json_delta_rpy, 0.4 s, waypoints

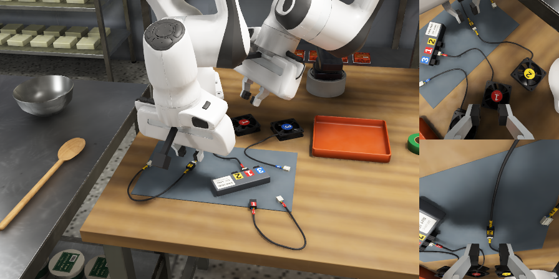R 368 -313 45, -16 6 -99, -35 -94 0, 26. L 209 -192 89, 32 -41 -85, -79 -62 0, 24. Camera 1152 -169 614, -82 -10 -56, -10 99 -4

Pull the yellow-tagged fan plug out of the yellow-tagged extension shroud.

{"right": {"position": {"x": -0.5, "y": -2.1, "z": -29.9}, "rotation": {"roll": 0.0, "pitch": 0.1, "yaw": -1.5}}, "left": {"position": {"x": 0.7, "y": -1.2, "z": -1.2}, "rotation": {"roll": 0.0, "pitch": 0.2, "yaw": -0.4}}}
